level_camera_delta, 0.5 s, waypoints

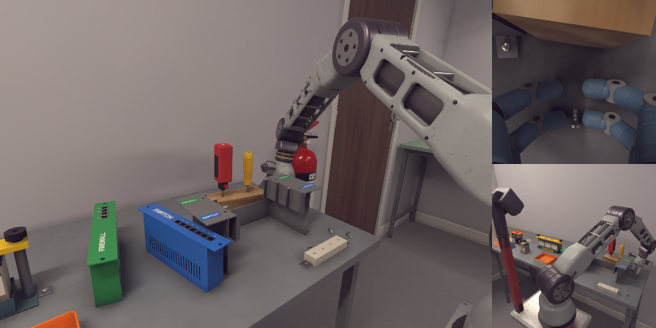R 107 373 840, -16 98 -14, -63 1 78, 18, tips 18 -18 131, 18 16 131, -18 16 131, -18 -16 130. Base. Camera 377, 1 27 96, 100 -3 0

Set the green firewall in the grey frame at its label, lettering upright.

R502490502500500500505t500498500i500502500m500503500r500497500 B500500500
